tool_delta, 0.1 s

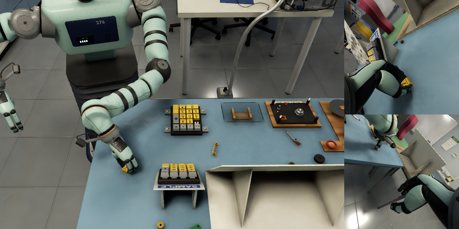R -486 646 579, 3 100 -3, 52 -4 -85, 32, tips 13 17 105, 18 62 105, 3 62 106. L -149 760 489, 4 100 -2, -81 4 58, 17, tips 13 -24 104, 18 -53 105, 4 -53 105. Base. Camera 1575, 0 72 69, 100 0 0

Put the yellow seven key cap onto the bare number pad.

R500500500500500500500t500500500i500501500m500500500 L500499493500500500485t501490497i499506498m500504498 B500500500
